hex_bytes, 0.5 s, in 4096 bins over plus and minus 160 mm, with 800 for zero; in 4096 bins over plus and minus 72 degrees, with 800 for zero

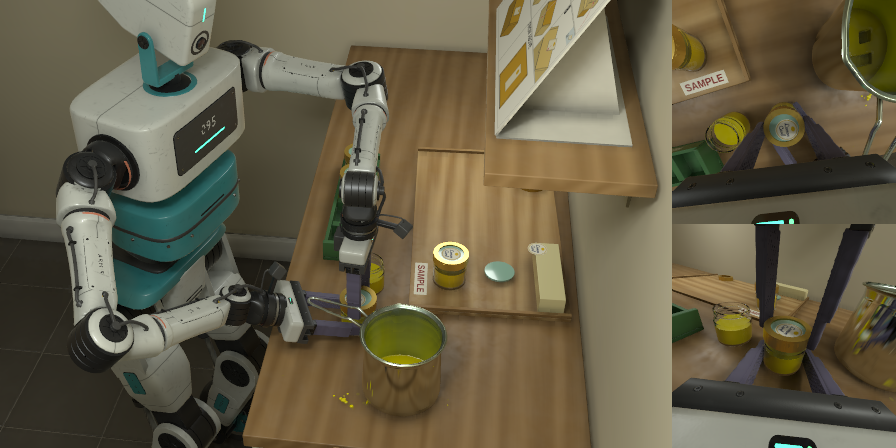R 32 1268 1334, 91 34 24, 25 0 -97, 65. L 31 1219 1333, 0 100 0, -23 0 -97, 71. Base. Camera 1290, -1 61 79, 100 1 0

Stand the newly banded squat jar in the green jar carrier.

7FE8117FC7E17FE80E93F8068098037FE80173D869800800800
